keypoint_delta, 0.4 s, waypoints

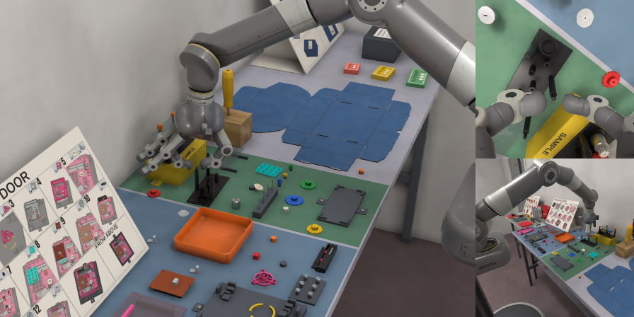R -86 934 1560, -7 100 -1, -98 -7 -18, 16, tips 0 -21 158, 30 123 159, 0 18 160, -30 125 157. Base. Camera 1002, 1 50 86, 100 -1 0

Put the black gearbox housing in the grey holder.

R500512500504499501495499499t500499500i500502498m500500500r500500500 B500500500
